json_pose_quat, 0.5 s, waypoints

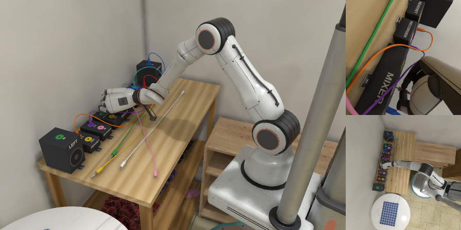R 846 19 915, 89 -29 -35, 31 95 0, 0, tips 23 53 155, 26 78 157, 9 64 89, -14 61 79, -31 60 72. Base. Camera -112 773 1620, 50 -67 -55, -80 -60 1
{"arm": {"position": [0.846, 0.019, 0.915], "rotation": [0.561, 0.131, 0.812, -0.090], "gripper": 0.000, "thumb": [0.023, 0.053, 0.155], "index": [0.026, 0.078, 0.157], "middle": [0.009, 0.064, 0.089], "ring": [-0.014, 0.061, 0.079], "little": [-0.031, 0.060, 0.072]}, "base": [0.000, 0.000, 0.000]}

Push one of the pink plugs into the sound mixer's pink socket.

{"arm": {"position": [0.845, 0.019, 0.899], "rotation": [0.560, 0.131, 0.813, -0.090], "thumb": [0.028, 0.082, 0.138], "index": [0.032, 0.050, 0.138], "ring": [-0.014, 0.062, 0.079], "little": [-0.030, 0.060, 0.073]}}
